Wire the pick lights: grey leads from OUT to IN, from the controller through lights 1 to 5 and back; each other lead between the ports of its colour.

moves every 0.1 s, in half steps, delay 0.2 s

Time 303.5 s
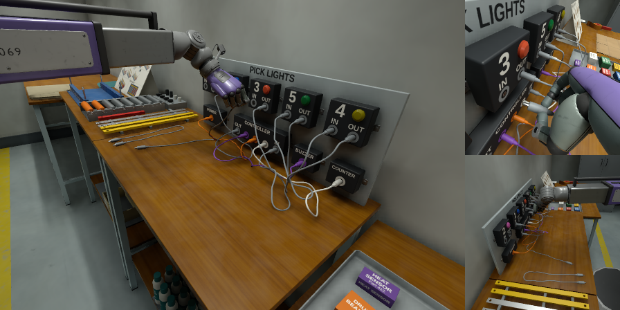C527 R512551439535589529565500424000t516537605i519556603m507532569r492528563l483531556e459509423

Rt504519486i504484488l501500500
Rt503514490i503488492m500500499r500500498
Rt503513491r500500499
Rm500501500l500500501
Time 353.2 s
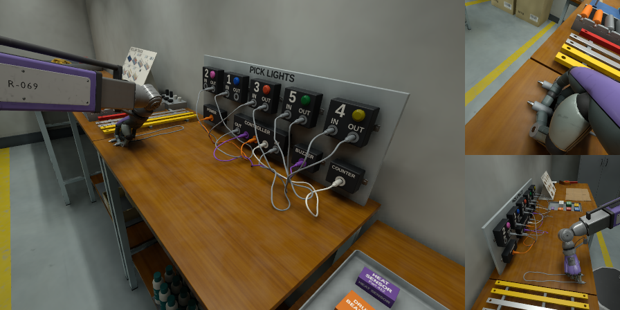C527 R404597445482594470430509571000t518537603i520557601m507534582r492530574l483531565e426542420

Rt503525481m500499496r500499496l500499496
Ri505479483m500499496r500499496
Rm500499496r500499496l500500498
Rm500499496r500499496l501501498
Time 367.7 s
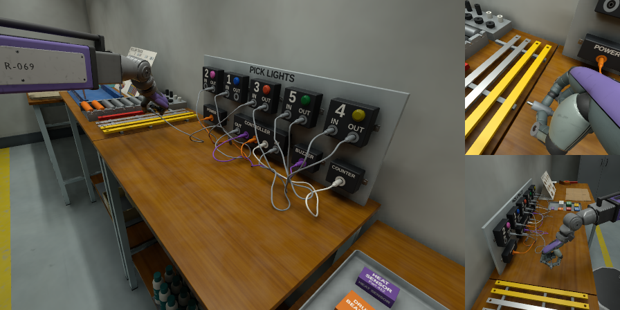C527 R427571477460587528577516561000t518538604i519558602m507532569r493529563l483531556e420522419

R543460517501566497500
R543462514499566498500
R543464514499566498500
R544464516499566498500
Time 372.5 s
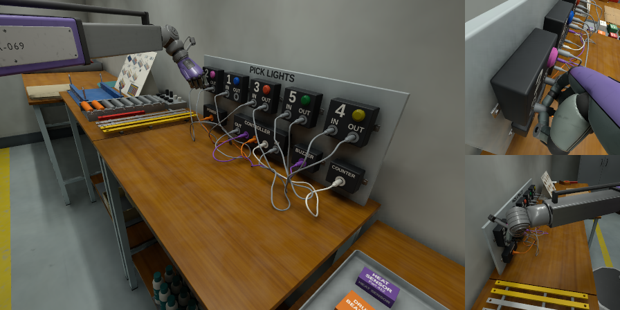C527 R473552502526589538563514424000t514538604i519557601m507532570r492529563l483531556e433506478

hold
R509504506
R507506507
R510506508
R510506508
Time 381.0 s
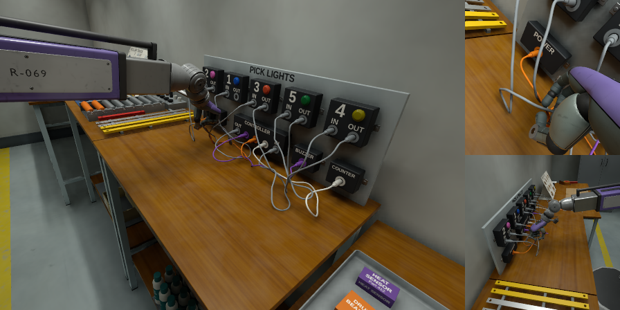C527 R478578455487599507549500587000t518537604i519559604m507536587r492532578l482532570e458525406

Rt499502500i500495499
Rt500503500i501495499
Ri501495498
Rt500504499i501495497
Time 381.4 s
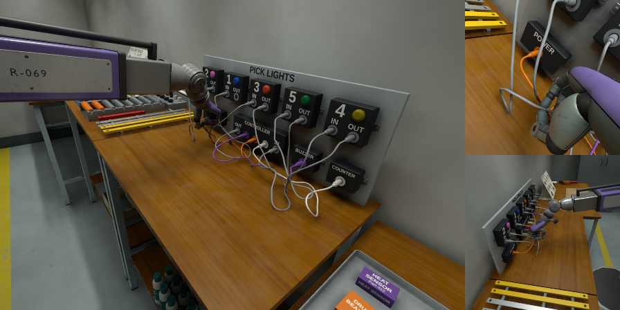C527 R478578455487599507549500587000t518538604i519555604m507536587r492532578l482532570e458525406

Rt501509494i502490492m500499498r500499498l501500499
Rt502519485i504481483m500498496r500499496l501499496
Rt504525477i507476475m500498496
Rt504525479m500498496r500499496l502499496
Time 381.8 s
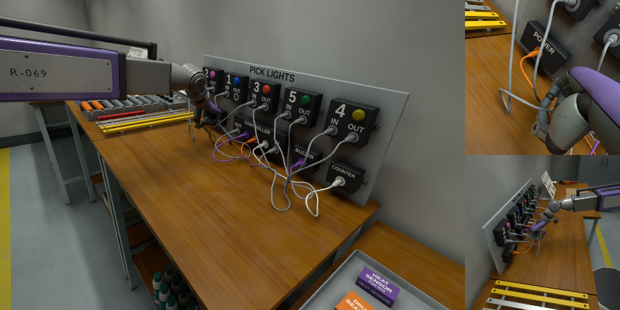C527 R478578455487599507549500587000t518540604i519554604m507536586r492531578l482532570e458525406

Ri506478478m500498496r500499496l502500496
Rm500498496r500499496l502500496
Rm500499496r500499496l501499496
Rm500499496r500499496l500499496
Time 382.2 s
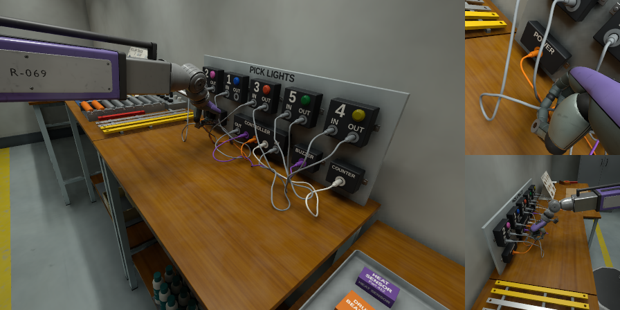C527 R478578455487599507549500587000t519541602i520553602m507534581r492530573l483531564e458525406

Rm500499496r500499496l500499496
Rm500499496r500499496
Rm500499496r500499496l500500498
Rm500500496r500500496
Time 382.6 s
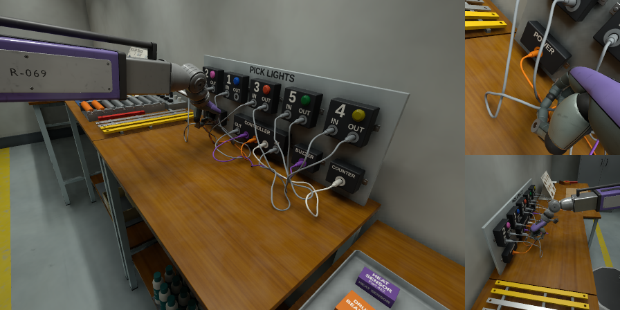C527 R478578455487599507549500587000t519541602i520553602m507532575r492529568l483530558e458525406

R501490497r500500496l500501499
R504474495m500500497
R507456493m500500497r500500497
R509444492500498500500
R509438489500496500500
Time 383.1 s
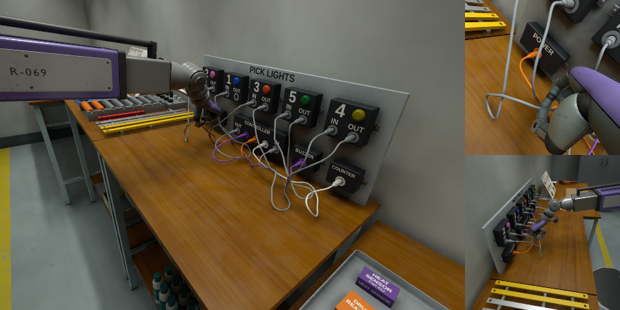C527 R478575455487599507549500587000t519541602i520553602m507532571r492529565l483531557e458522405

R509438489500494500500
R508436490501492502500
R506436491501490502500
R506436491501490502500
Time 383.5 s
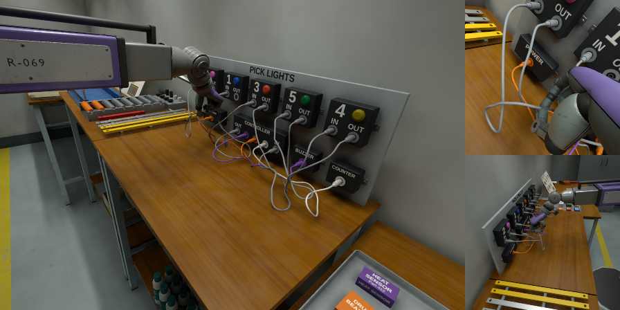C527 R480564453487599506546500589000t519541602i520553602m507532570r492529564l483531556e461513404

R505438489501490502500
R503436491501490502500
R501438490501488502500
R498438489501488502500
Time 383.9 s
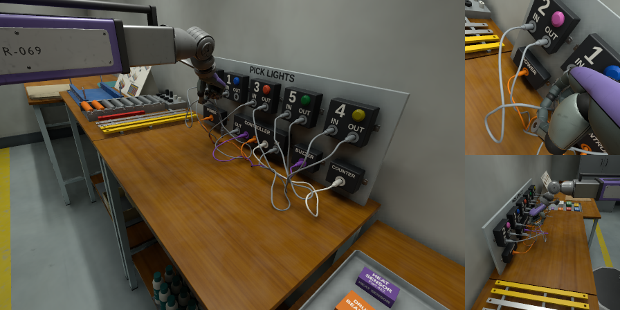C527 R481552452486599506540500592000t519541603i520553602m507532570r492529564l483531556e464503403

R493438490499488503500
R489438491499490503500
R483440490501490502500
R478442488501490502500
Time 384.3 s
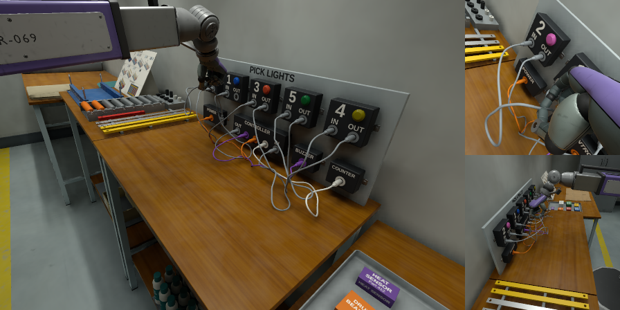C527 R480540450485599505533500594000t519541603i520553602m507532570r492529564l483531556e465493402

R473446489501492502500
R471450493501494502500
R474458493
R482470495
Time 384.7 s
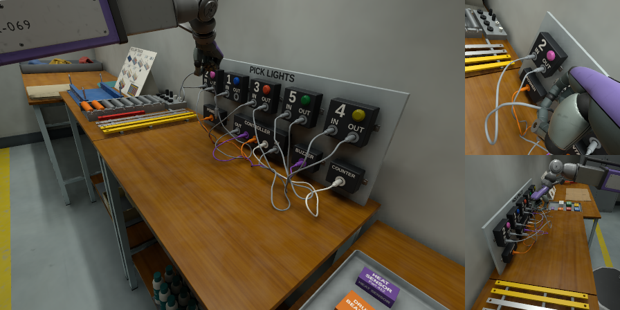C527 R476529448483599505527500596000t519541603i520553602m507532570r492529564l483531556e463485400

hold
R498494497
hold
hold
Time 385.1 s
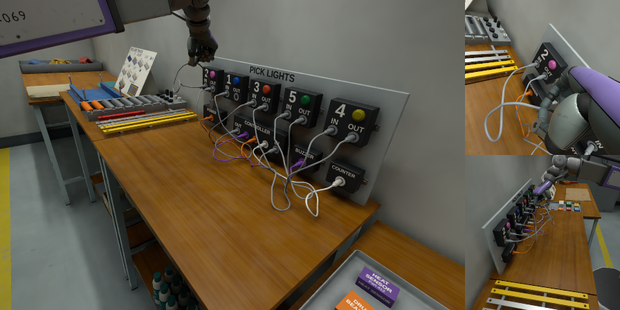C527 R473525448483598505527500596000t519541603i520553602m507532570r492529564l483531556e461482400

hold
hold
hold
hold
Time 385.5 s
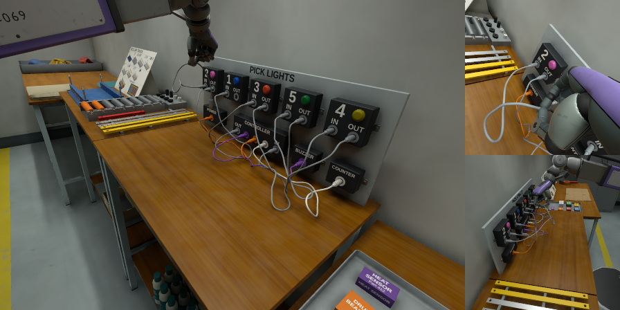C527 R473525448483598505527500596000t519541603i520553602m507532570r492529564l483531556e461482400

hold
hold
hold
hold
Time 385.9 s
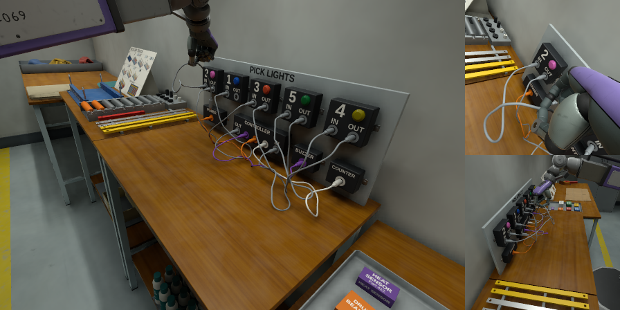C527 R473525448483598505527500596000t519541603i520553602m507532570r492529564l483531556e461482400

R484510501500496500500
R469522504500494500500
R454532507498488501500
R450536505498484501500
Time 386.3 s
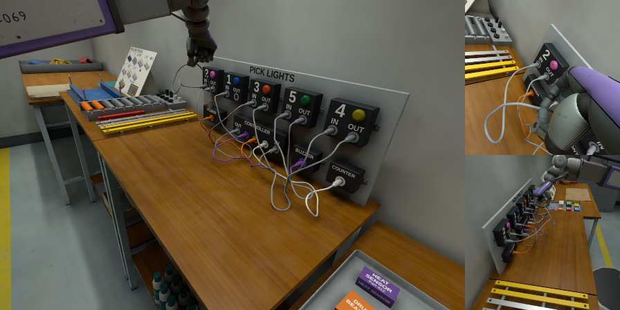C527 R470527449483598504525500597000t519541603i520553602m507532570r492529564l483531556e459484400

R448542506499478503500
R453546505499476503500
R460550505498474501500
R466552504498474501500
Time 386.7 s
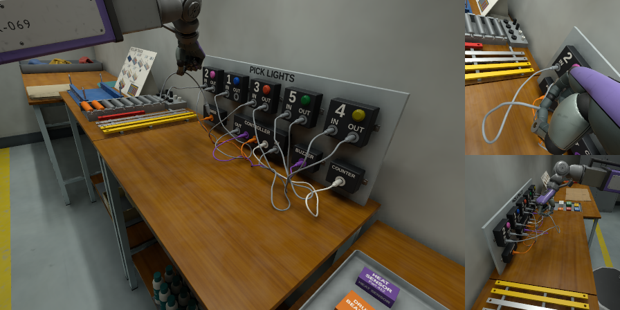C527 R460535450482598501512501599000t519541603i520553602m507532570r492529564l483531556e454490402

R474556501498474501500
R479560497499472503500
R479560495498472501500
R477560491497472502500
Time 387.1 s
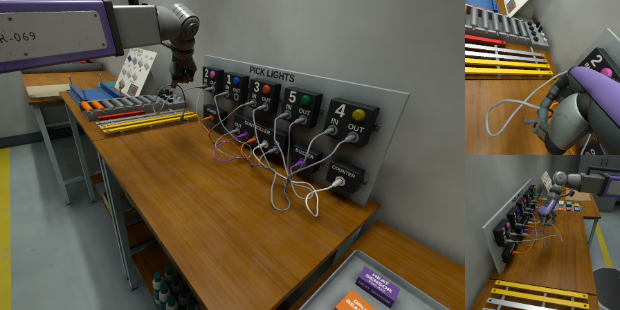C527 R455546451481598497494502600000t519541602i520553602m507532570r492529564l483531556e454499405

R473556489497474502500
R471556489498474501500
R467554486498474501500
R464554486498476501500
